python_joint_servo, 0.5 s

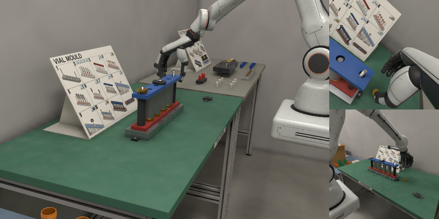R joints 16 19 108 33 27 -64, 673 -93 138, 0 0 -100, 99 15 0, 62, tips 21 25 177, 29 108 178, 6 108 178, -18 109 172, -39 112 155. Torso joints 507. Base. Camera 64 1378 480, 38 -88 -30, -91 -41 5
arm.servo_j([0.271, 0.335, 1.891, 0.572, 0.464, -1.113])
arm.gripper.move(0.062)
arm.move_thumb(0.021, 0.025, 0.177)
arm.move_index(0.029, 0.108, 0.178)
arm.move_middle(0.006, 0.108, 0.178)
arm.move_ring(-0.018, 0.109, 0.172)
arm.move_little(-0.039, 0.112, 0.155)
torso.move(0.507)
base.move(0.000, 0.000, 0.000)

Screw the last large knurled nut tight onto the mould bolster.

arm.servo_j([0.345, 0.526, 1.867, 0.994, 0.435, -1.661])
arm.move_ring(-0.017, 0.109, 0.173)
